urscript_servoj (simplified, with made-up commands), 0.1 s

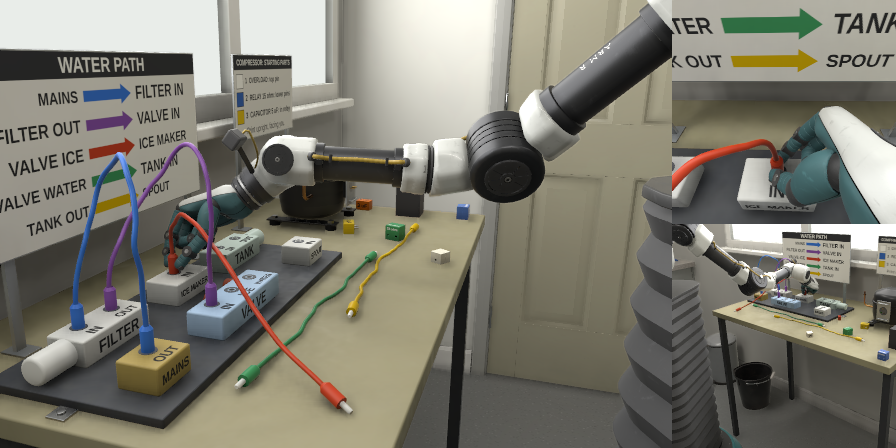R joints 28 33 61 39 -41 38, 610 -501 64, 45 42 -79, 71 -70 3, 0, tips 16 38 123, 16 60 126, 6 45 63, -10 43 56, -22 42 51. Torso joints 419. Base. Camera 547 388 353, -19 -95 -26, -98 20 0
servoj([0.4905, 0.5753, 1.0650, 0.6801, -0.7215, 0.6545])
rq_move(255)
set_thumb([0.016, 0.038, 0.123])
set_index([0.016, 0.060, 0.126])
set_middle([0.006, 0.045, 0.063])
set_ring([-0.010, 0.043, 0.056])
set_little([-0.022, 0.042, 0.051])
set_torso([0.419])
set_base([0.000, 0.000, 0.0000])

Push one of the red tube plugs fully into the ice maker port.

servoj([0.4969, 0.5684, 1.0491, 0.6787, -0.7291, 0.6488])
set_thumb([0.022, 0.075, 0.102])
set_index([0.024, 0.020, 0.102])
set_ring([-0.010, 0.042, 0.056])
set_little([-0.021, 0.041, 0.051])
set_base([0.000, 0.000, 0.0004])
